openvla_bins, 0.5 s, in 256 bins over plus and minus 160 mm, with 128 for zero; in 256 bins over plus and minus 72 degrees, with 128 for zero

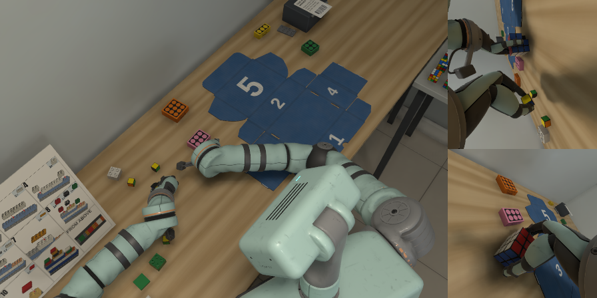R -35 35 1342, 0 53 85, 13 -84 52, 71, tips 12 -3 104, 20 81 106, 5 81 105. L -182 103 1264, -56 2 83, -59 69 -41, 8, tips 13 -24 104, 13 -50 105, 5 -38 52. Base. Camera 1185, -1 -54 -84

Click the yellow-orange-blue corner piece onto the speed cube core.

129 108 97 120 108 115 226 128 128 128 128 128 128 128 128 128 225 134 136 128 128 128 0 128 128 128 128 128 128 128 128 128 128 128 128
